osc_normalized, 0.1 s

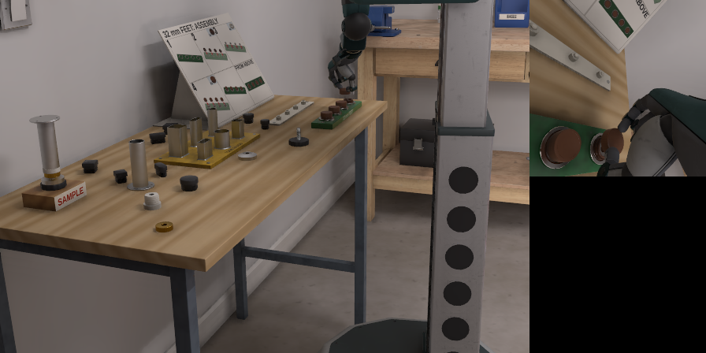R 205 -415 55, -23 -21 -95, 67 -74 0, 15, tips 17 27 107, 17 68 108, 6 45 63. Base. Camera 8 1684 504, 20 -93 -32, -98 -20 -4

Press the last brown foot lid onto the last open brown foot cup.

[-0.011, -0.027, -0.001, -0.006, 0.001, -0.013, 1.00, 0.000, 0.000, 0.000, 0.000, 0.000, 0.000, 0.000, 0.000, 0.000, 0.000, 0.000, 0.000]
